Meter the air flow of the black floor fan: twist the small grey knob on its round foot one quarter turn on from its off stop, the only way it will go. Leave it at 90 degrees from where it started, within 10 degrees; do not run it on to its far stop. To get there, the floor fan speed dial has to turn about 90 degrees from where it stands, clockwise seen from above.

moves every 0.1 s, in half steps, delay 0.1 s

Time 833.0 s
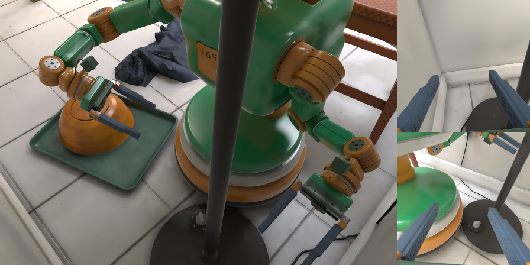C552 R470643372587541474471500404080e439618433 L535642296429528435433502574080e566646380

hold
R500504500 L500504500
R500516500e500516500 L500516500e500516500
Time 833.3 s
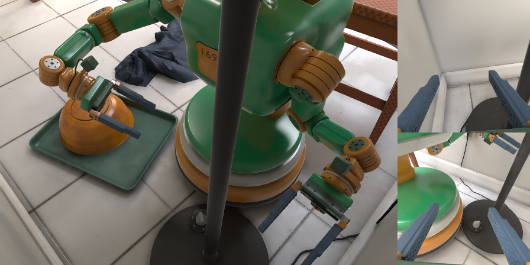C552 R470643372587541474471500404080e439618433 L535642296429528435433502574080e566646380

R501526502e500528500 L500526500e502528499
R501524502e498526501 L501524502e502528499
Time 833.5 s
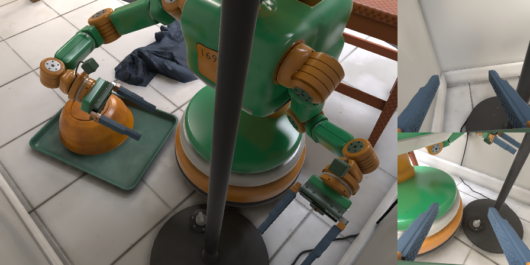C552 R470646372587541474471500404080e440619433 L535645296430529435433502574080e566647380

R500510500e500512500
hold
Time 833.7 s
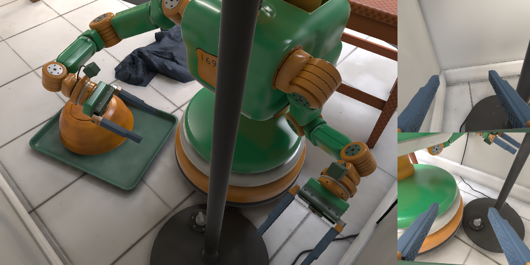C552 R470648372587541474471500404080e440622433 L535647296429529435433502574080e566650380

hold
hold
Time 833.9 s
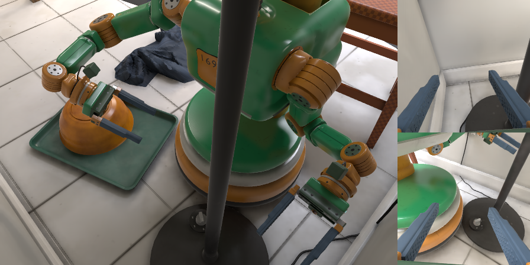C552 R470648372587541474471500404080e440623433 L535647296429529435433502574080e566650380

R502502499
R511512491499494508500 L502502499502502499500
R523526484498488517500 L502502499505502496500
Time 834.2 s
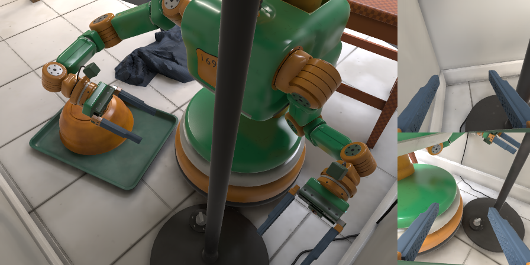C552 R470648372587541474471500404080e440623433 L535647296429528435433502574080e566650380

R531540475497480522500 L502502499507504492500
R536548471498476527500 L503502500508506491500
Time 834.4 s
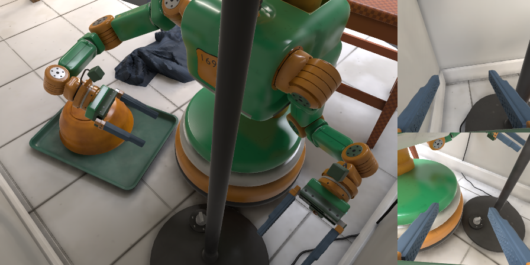C552 R472650370586546477475498403080e440623431 L535647296429530436433502575080e567650379

R538552467498476530500 L504506499508508491500
R538554467496476531500 L504504499508506491500
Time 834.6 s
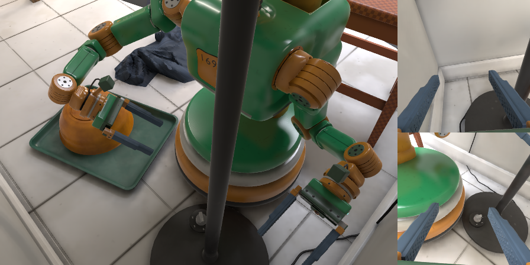C552 R476655367583553485484496401080e440625425 L535647296429535439435502576080e570650377

R538554467496476531500 L503504500510506490500
R537552466496476531500 L503502500510508490500
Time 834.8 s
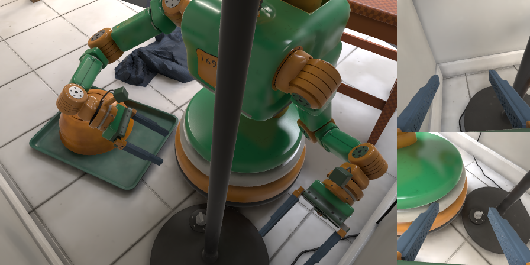C552 R480661363578562491494494400080e441626419 L536648295429539442437501578080e573650374

R537552466495476532500 L503504500510508490500
R537552466495476532500 L503504500508506491500
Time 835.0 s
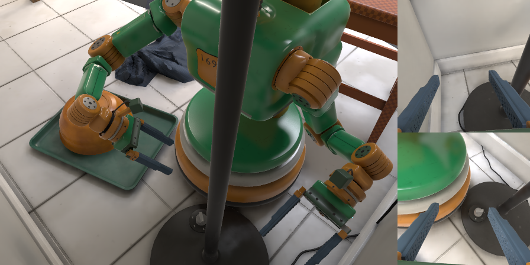C552 R484667360572570498504492400080e442627412 L536648295429544445439501579080e577649371

R537552466495476529500 L504502499508506491500
R535552464495476529500 L504502499508508491500
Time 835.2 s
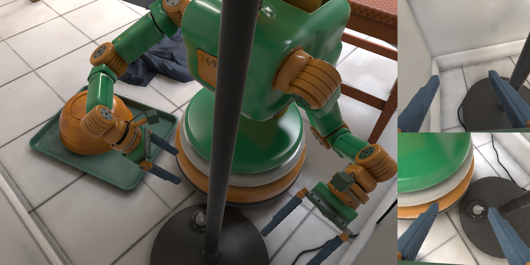C552 R488672357563577503514492401080e445627406 L536648295429548448441500581080e580648369

R534552463496476531500 L503502500510508490500
R534550463496476531500 L503502500510506490500
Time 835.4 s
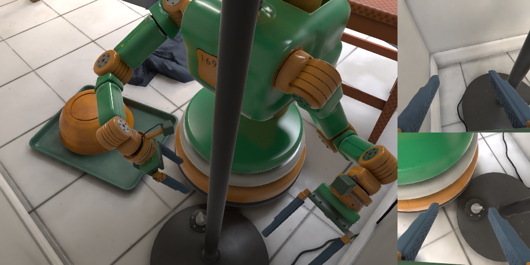C552 R492678353555583507524492403080e449628399 L537649295430552452443499582080e583647365

R533550464495476529500 L503502500508504494500
R533548464495476529500 L503502500505504496500
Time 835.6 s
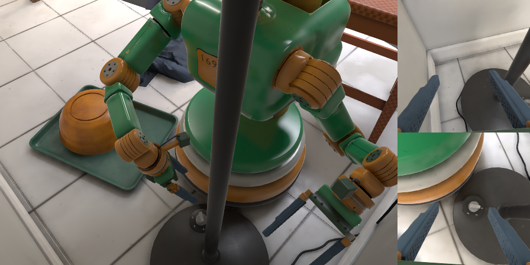C552 R496683349544589511533495406080e455627391 L537649295431557456445498584080e585646362

R528540468495478527500
R521530475496484521500
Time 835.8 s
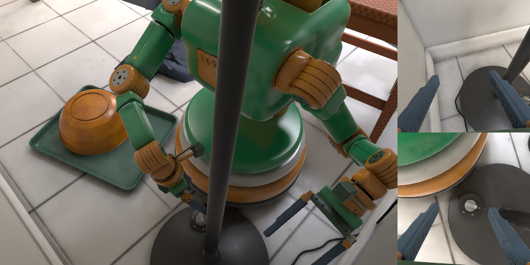C552 R500688346534593513542498409080e461627385 L538649295431559458446497584080e586645360

R512518486496492511500
hold
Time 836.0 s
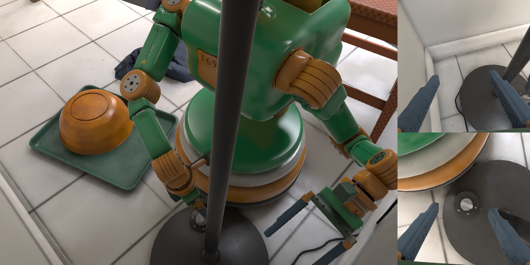C552 R502691343526596515548500412080e468626381 L538649295431559458446497584080e586645360

hold
hold
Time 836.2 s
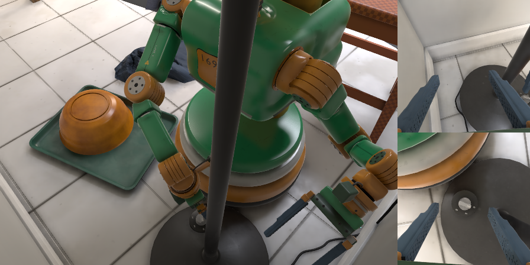C552 R503692342524596514549500413080e469626380 L538649295431559458446497584080e586645360

R500504500 L500504500
R500518500e497514500 L500518500e498520497
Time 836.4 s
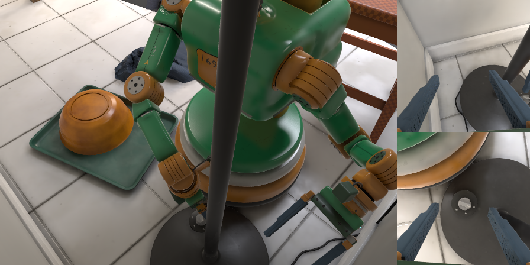C552 R503692342524596514549500413080e469626380 L538649295431559458446497584080e586645360

R501534502e497532500 L498534501e499538496
R500546500e499546498 L500546503e499548498
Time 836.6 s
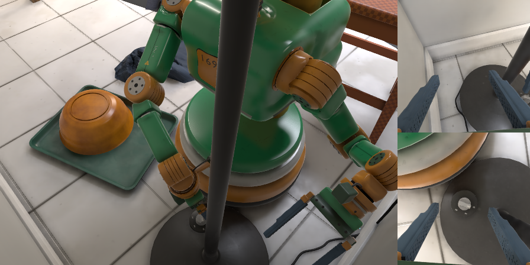C552 R503694342524596514549500413080e469627380 L538651295431559458447498584080e586646360

R500548500e502548499 L501546502e500546500
R500542500e500544500 L500542500e502544496
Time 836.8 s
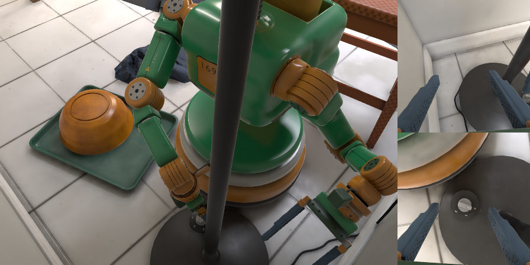C552 R503699342524596514549500413080e469632380 L537656295431559458446497584080e586651360

R500528500e497532500 L500528500e503532495
Le502514496
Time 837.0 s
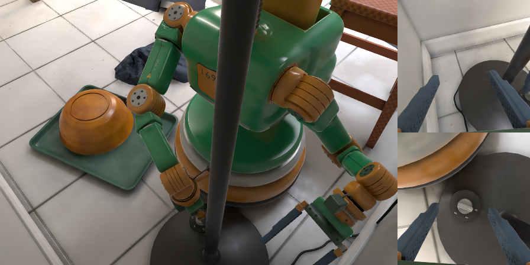C552 R503704342524596514549500413080e469637380 L538660295431559458446497584080e586656360

hold
hold
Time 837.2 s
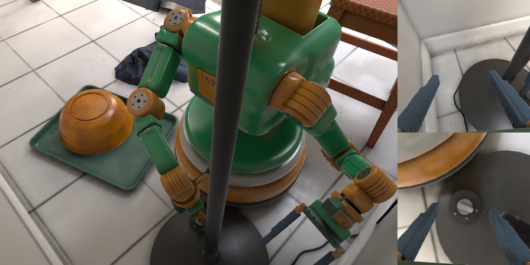C552 R503705342524596514549500413080e468639380 L538662295431559458446497584080e586658360

hold
hold
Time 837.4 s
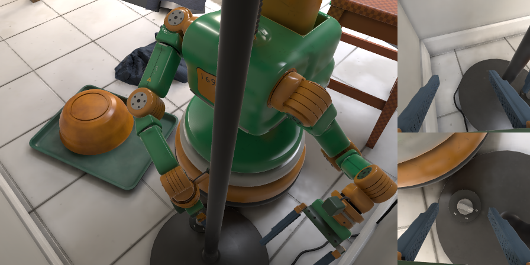C552 R503705342524596514549500413080e468639380 L538662295431559458446497584080e586658360

R503516500498490501488
R503532498498482504476
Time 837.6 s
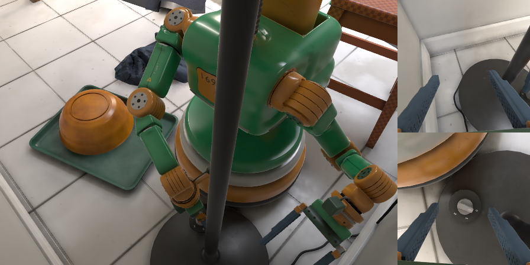C552 R503705342524596514549500413079e468639380 L538662295431559458446497584080e586658360

R503540498498482504500
R502538496497486502488
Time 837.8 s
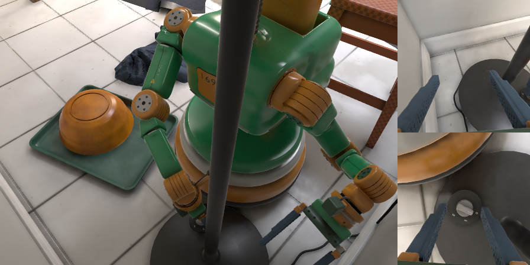C552 R503709342522596515556500417056e471639379 L538662295431559458446497584080e586658360

R502532499
R499522498
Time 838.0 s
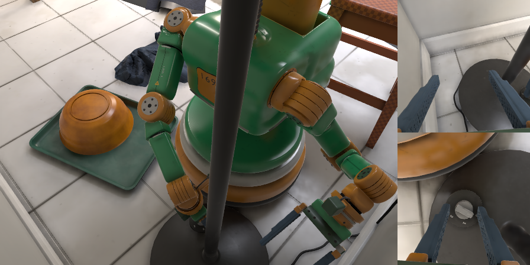C552 R503713342521597515559500420044e474641379 L538662295431559458446497584080e586658360

R499512498
R500504500
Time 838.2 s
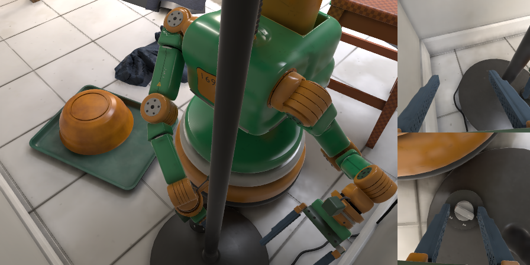C552 R503715342521597515560500420044e476641379 L538662295431559458446497584080e586658360

hold
R500500500500500500460
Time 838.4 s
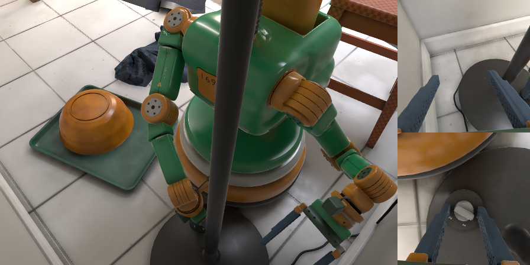C552 R503716342520597515560500420044e476641379 L538662295431559458446497584080e586658360

R500500500500500500460
R500500500500500500468
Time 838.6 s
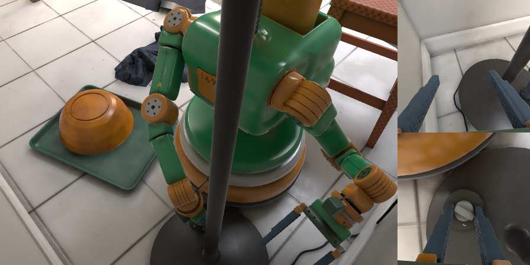C552 R503716341521597515559500420031e476641379 L538662295431559458446497584080e586658360

hold
R498500501500502500500
R500500500500510500500
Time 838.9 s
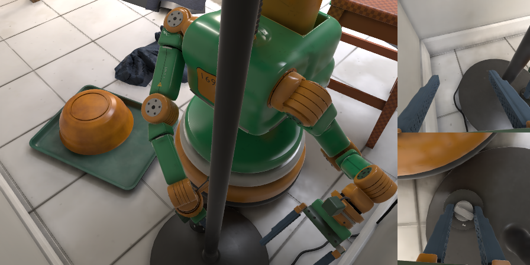C552 R503716341521597515559500420031e477641379 L538662295431559458446497584080e586658360

R500500500500522500500
R500500500500532500500
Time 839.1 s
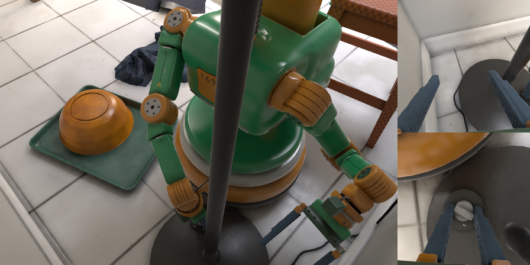C552 R503716341521597514556500417031e476642379 L538662295431559458446497584080e586658360

R500500500500536500500
R500500500499538498500
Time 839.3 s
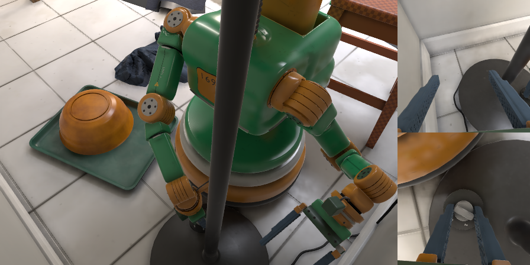C552 R503716341522597512545500411031e474642380 L538662295431559458446497584080e586658360

R500500500499538498500
R500500500499538498500
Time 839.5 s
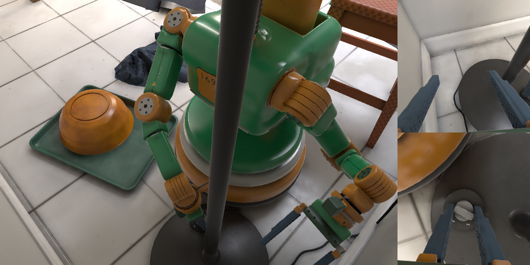C552 R503716341524597508532500405031e472644382 L538662295431559458446497584080e586658360

R500500500499538498500
R500500500499538498500
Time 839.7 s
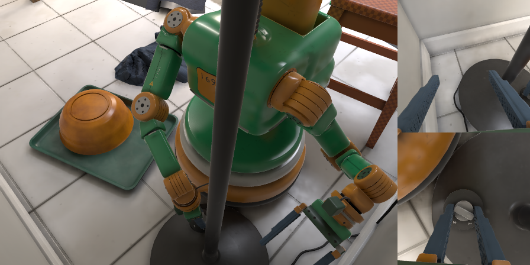C552 R503716341525597505519500402031e470645383 L538662295431559458446497584080e586658360

R500500500499538498500e481506518
R500500500499538498500
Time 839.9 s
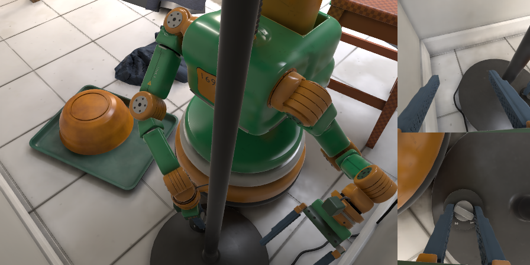C552 R503716341525597502505500400031e468646385 L538662295431559458446497584080e586658360

R500500500497538500500
R498500501497538500500
